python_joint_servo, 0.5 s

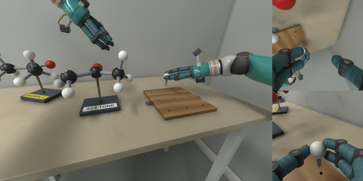R joints 52 39 -20 70 109 -54 21, 643 -123 906, 38 88 -29, 92 -40 1, 18, tips 0 -19 145, 12 16 146, -12 17 146. L joints 133 66 -127 94 -20 22 7, 615 122 1046, 42 -61 -68, 90 17 40, 44, tips 0 31 145, 12 -30 147, -12 -29 147. Torso joints 453. Base. Head 2 24. Camera 198 3 1030, 91 3 -40, 4 -100 0
right.servo_j([0.915, 0.682, -0.346, 1.220, 1.907, -0.947, 0.362])
right.gripper.move(0.018)
right.move_thumb(0.000, -0.019, 0.145)
right.move_index(0.012, 0.016, 0.146)
right.move_middle(-0.012, 0.017, 0.146)
left.servo_j([2.318, 1.151, -2.215, 1.641, -0.345, 0.391, 0.123])
left.gripper.move(0.044)
left.move_thumb(0.000, 0.031, 0.145)
left.move_index(0.012, -0.030, 0.147)
left.move_middle(-0.012, -0.029, 0.147)
torso.move(0.453)
base.move(0.000, 0.000, 0.000)
head.move(0.036, 0.416)

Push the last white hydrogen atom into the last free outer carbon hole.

right.servo_j([0.830, 0.825, -0.403, 1.694, 1.725, -0.781, 0.768])
right.gripper.move(0.003)
right.move_thumb(0.000, 0.001, 0.136)
right.move_index(0.012, 0.001, 0.140)
right.move_middle(-0.012, 0.000, 0.139)
left.move_middle(-0.012, -0.030, 0.146)
